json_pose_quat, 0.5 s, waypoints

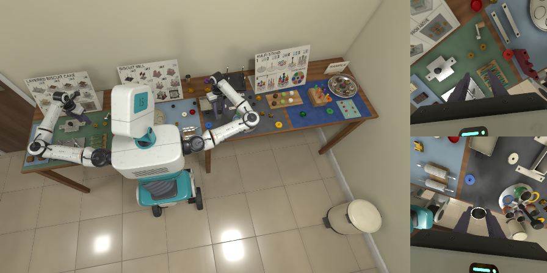R 315 -418 999, -27 -5 -96, 21 -98 -1, 41. L 420 461 962, 0 0 -100, -42 -91 0, 52. Base. Camera -426 -228 2175, 45 -5 -89, -15 -99 -2
{"right": {"position": [0.315, -0.418, 0.999], "rotation": [0.010, 0.984, 0.108, -0.139], "gripper": 0.041}, "left": {"position": [0.420, 0.461, 0.962], "rotation": [0.000, -0.976, 0.217, -0.001], "gripper": 0.052}, "base": [0.000, 0.000, 0.000]}

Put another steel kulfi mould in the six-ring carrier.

{"right": {"position": [0.328, -0.547, 0.982], "rotation": [0.024, 0.976, 0.171, -0.136], "gripper": 0.031}}
